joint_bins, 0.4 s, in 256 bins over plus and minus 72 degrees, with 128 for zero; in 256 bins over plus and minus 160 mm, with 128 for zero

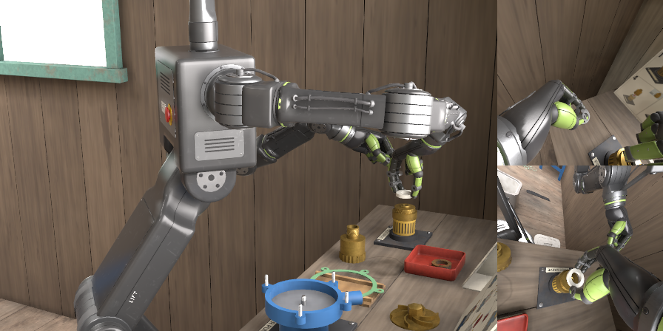R joints 89 38 -100 85 125 -61 -70, 476 -101 129, 1 1 -100, -25 97 1, 36, tips 15 19 124, 24 71 125, 6 70 125, -10 42 60, -22 40 54. L joints 28 21 -42 119 1 -78 100, 519 42 148, 41 -60 -69, -83 -56 0, 0, tips 16 -35 125, 17 -56 127, 6 -45 63, -10 -43 56, -22 -42 51. Torso joints 434. Base. Camera -317 -1534 641, 26 93 -27, 96 -28 -2

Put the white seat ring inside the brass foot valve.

126 127 128 126 127 129 127 57 128 128 128 128 128 128 128 128 128 128 128 128 128 128 128 128 128 128 128 128 128 128 0 128 128 128 128 128 128 128 128 128 128 128 128 128 128 128 128 128 128 128
